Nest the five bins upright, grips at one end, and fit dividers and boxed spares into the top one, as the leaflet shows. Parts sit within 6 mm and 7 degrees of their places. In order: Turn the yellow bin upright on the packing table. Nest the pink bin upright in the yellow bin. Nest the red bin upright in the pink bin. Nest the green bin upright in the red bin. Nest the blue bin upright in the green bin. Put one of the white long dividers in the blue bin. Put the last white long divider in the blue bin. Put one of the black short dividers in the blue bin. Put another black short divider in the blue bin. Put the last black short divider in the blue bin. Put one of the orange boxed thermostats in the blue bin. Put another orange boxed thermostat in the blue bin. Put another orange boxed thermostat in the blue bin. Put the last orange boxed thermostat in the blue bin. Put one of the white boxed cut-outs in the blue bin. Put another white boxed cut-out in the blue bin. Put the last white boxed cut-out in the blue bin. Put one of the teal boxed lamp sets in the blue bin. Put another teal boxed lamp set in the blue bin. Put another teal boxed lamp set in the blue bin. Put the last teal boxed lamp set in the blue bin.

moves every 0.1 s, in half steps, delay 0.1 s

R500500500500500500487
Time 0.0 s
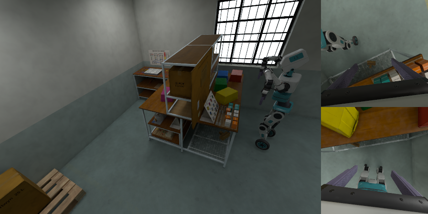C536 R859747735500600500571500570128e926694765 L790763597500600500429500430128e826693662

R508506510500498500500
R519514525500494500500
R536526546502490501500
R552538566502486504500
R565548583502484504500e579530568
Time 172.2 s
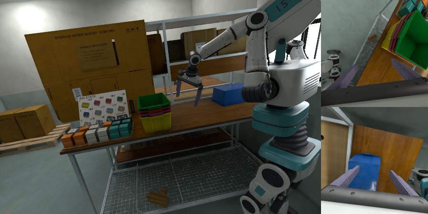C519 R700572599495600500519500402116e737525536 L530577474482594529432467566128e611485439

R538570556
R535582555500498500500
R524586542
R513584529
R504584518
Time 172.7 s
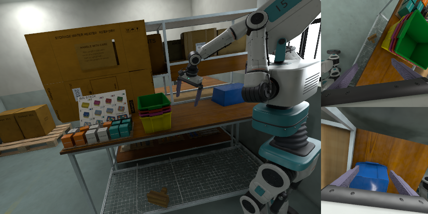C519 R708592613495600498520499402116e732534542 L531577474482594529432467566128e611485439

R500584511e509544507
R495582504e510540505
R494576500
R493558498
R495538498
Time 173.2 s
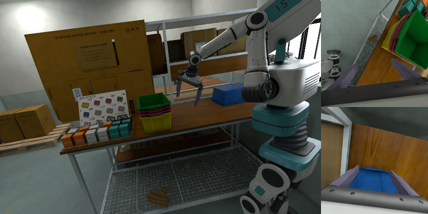C519 R708615615495600499520500402116e733544544 L531577474482594529432467566128e611485439

R497518499
hold
hold
R494518500
R487536500
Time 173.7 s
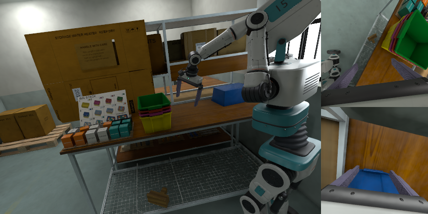C519 R708621615495600499520500402116e733546544 L530577474482594529432467566128e611485439

R487542499
R491540499
R496536500
R498528501
R498516501
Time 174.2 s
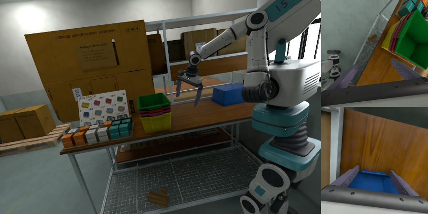C519 R705631615495600499520500402116e731550545 L530577474482594529432467566128e611485439

hold
hold
R502500499500498500492
hold
hold
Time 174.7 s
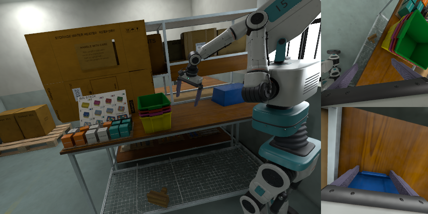C519 R705633615495600499521500402116e731551546 L530577474482594529432467566128e611485439

R500500500500502500492
R500500500500502500492
R500500500500500500492
R500500500500500500492
R500500500500500500492
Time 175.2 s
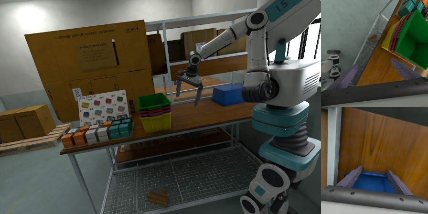C519 R705633615495600499521500402092e731551546 L530577474482594529432467566128e611485439

R500500500500500500492
hold
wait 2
R501480497
R504456492e514472491
R508426486e521466488
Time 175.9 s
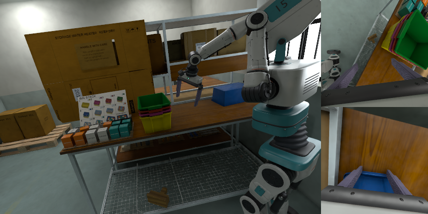C519 R705631615496600499520500402092e732550545 L530577474482594529432467566128e611485439

R513406483e529466481
R517400477
R517398470
R519400465499500503500
R522402460
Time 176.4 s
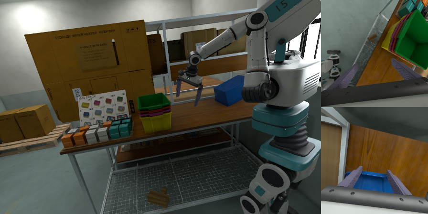C519 R710605608496600500521500402092e740541540 L530577474482594529432467566128e611485439

R518404457498500501500
R516408456e523478476
R508408452499500498500e518474479
R496408448499500498500e511476483
R476412451501498497500e497472492
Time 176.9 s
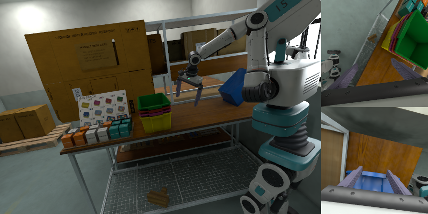C519 R714579596497600499520500402092e747535533 L531577474482594529432467566128e611485439

R457418458501498497500e484466497
R437428463501500497500e472460504
R422436469501500497500e460456508
R414448474e450454510
R406460477501498497500e442456511
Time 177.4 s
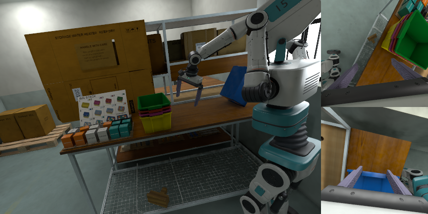C519 R698558585501600500520500402092e742525533 L531577474482594529432467566128e611485439

R402470478501498497500e437450504
R401476481501500497500e435454503
R403480480501500497500e434466505
R406490481501500497500e432474506
R415498484501498497500
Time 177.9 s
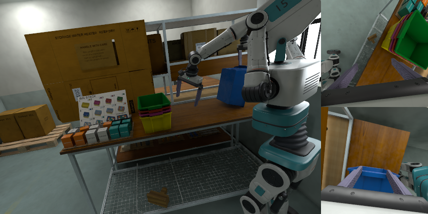C519 R671550579505600501520500402092e723512535 L530577474482594529432467566128e611485439

R424506485
R429510486501498497500
R433514486
R445516488
R461514493501498497500
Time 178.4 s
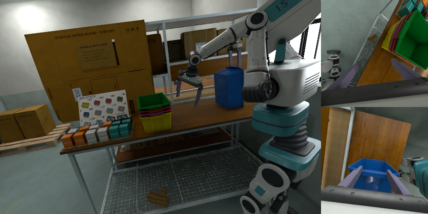C519 R650549575507600502520500402092e705508535 L530577474482594529432467566128e611485439

R482512498
R496512501
R503510503500500500500
hold
R501500502500500500500
hold
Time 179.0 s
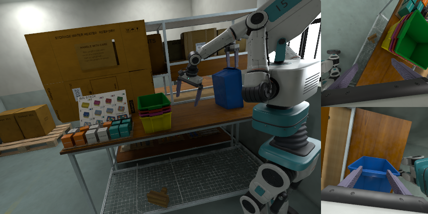C519 R646549574508600502521500402092e700508535 L530577474482594529432467566128e611485439

hold
hold
hold
R500498500501500502514
R500498500500500500500
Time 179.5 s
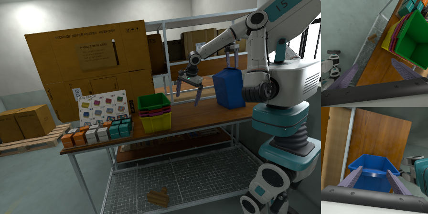C519 R646549574508600502521500402092e700508535 L530577474482594529432467566128e611485439

hold
hold
hold
R511498502
R531494508500500500492
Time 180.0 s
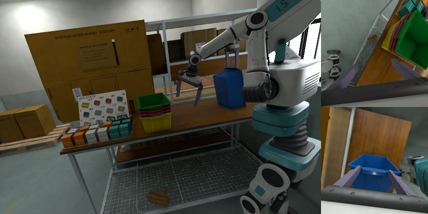C519 R646549574508600502521500402106e700508535 L530577474482594529432467566128e611485439

R546492519496498508500
R553492534492498520500
R548504550490496536500
R536522563486494548492
R518546566486494550492
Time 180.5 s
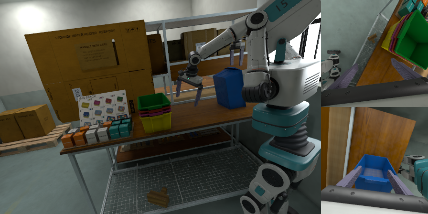C519 R657548581493600497523499403098e712513538 L530577474482594529432467566128e610485439

R499568562488496543492e536558523
R486580554491496533492
R479586546493496526492
R477586542493498522492
R478582540495500521492
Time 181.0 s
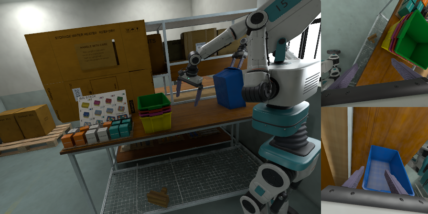C519 R657567597457589485529497404078e720529545 L530577474482594529432467566128e610484439

R481566530497500516492
R489544521500500511492
R492524512500500506492
R498510505501500502492
R498500501500500500492
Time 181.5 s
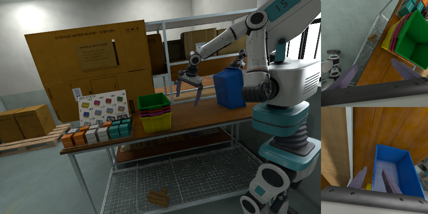C519 R653582605446582482529498404058e717540548 L530577474482594529432467566128e610485439

R500498500
hold
hold
hold
R486514492500500500490
R474528486e510504498
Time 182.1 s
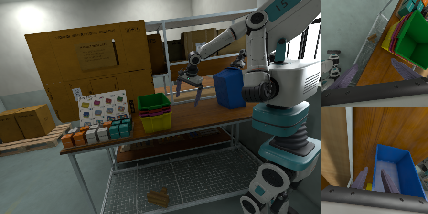C519 R652582605446582482529498404050e717540549 L530577474482594529432467566128e610485439

R469534486
R470534488501500502500
R475536490
R481532494
R489516498
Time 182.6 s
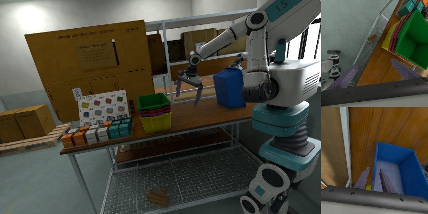C519 R645591601445582482530499405040e719543549 L530577474482594529432467566128e611485439

hold
hold
R502500499500500500460
hold
R500500500
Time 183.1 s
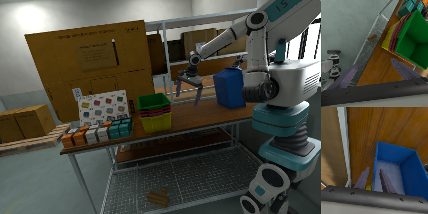C519 R644594601445582482530499404040e719543549 L530577474482594529432467566128e611485439

hold
hold
hold
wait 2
R500482500502498495500
R500464500504496488500
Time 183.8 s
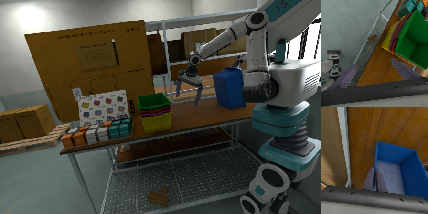C519 R644594601445582482530498404009e718543549 L530577474482594529432467566128e611485439

R494446496504492475500
R490438491505488466500
R479444484511482460500
R472458476514476458500
R466474466515468460500
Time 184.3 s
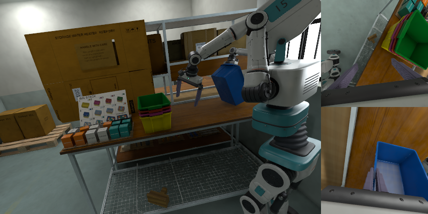C519 R642581600471595485539497408009e700532548 L530577474482594529432467566128e611485439

R462486461514464463500e418472473
R459488458515462467500e432470472
R457484454516462468500
R460478449517462470500
R460472444518460474500
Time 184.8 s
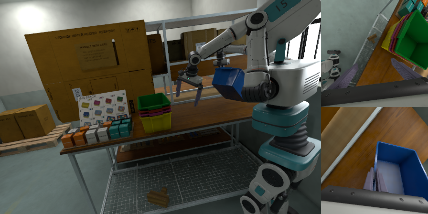C519 R631576590510599501567494426009e680523541 L530577474482594529432467566128e611485439

R461466440520458478500
R461460435520458480500e485452461
R460454432523456481500
R457450429523454483500
R458446426522456485500
